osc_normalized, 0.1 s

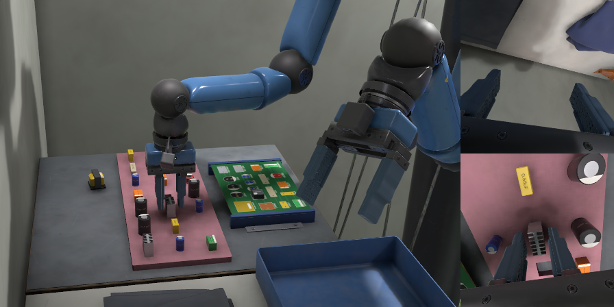R 535 -172 41, 0 0 -100, 93 -37 0, 31. L 607 379 315, 65 20 -73, -7 98 20, 94. Base. Camera 1129 908 700, -52 -75 -41, -83 55 3

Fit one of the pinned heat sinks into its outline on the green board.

[0.000, 0.000, 0.000, 0.000, 0.000, 0.000, 0.73, 0.000, 0.000, 0.000, 0.000, 0.000, 0.000, -1.00, 0.000, 0.000, 0.000]
